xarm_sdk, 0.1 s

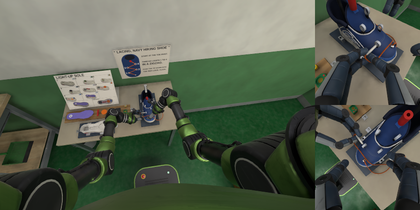R 542 -26 134, 26 36 -90, 83 -56 1, 89, tips 0 -54 146, 12 52 147, -12 53 147. L 559 60 90, 52 -58 -63, -78 -62 -8, 0, tips 0 6 145, 12 -7 148, -12 -1 146. Base. Head -8 60. Camera 100 -9 1003, 49 -7 -87, -14 -99 0
right.set_servo_cartesian([542.2, -26.3, 134.3, 179.1, -26.2, 56.0])
right.set_gripper_position(603)
right.move_thumb(0.0, -53.9, 145.7)
right.move_index(11.5, 52.3, 146.6)
right.move_middle(-11.5, 53.1, 146.8)
left.set_servo_cartesian([559.0, 59.7, 90.0, -173.0, -50.9, -57.0])
left.set_gripper_position(0)
left.move_thumb(0.0, 5.5, 145.3)
left.move_index(11.5, -7.0, 147.8)
left.move_middle(-11.5, -1.1, 145.7)
base.move(0.0, 0.0, 0.0)
head.move(-7.9, 60.0)

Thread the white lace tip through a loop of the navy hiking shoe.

right.set_servo_cartesian([544.1, -22.1, 132.3, 175.9, -22.6, 55.3])
right.set_gripper_position(465)
right.move_thumb(0.0, -42.9, 145.7)
right.move_index(11.5, 40.3, 146.6)
right.move_middle(-11.5, 42.1, 146.8)
left.set_servo_cartesian([558.4, 54.1, 89.3, -174.2, -51.6, -54.1])
left.move_thumb(0.0, -8.2, 138.4)
left.move_index(11.5, 6.7, 141.6)
left.move_middle(-11.5, 6.9, 141.7)
base.move(0.0, 0.2, 0.0)
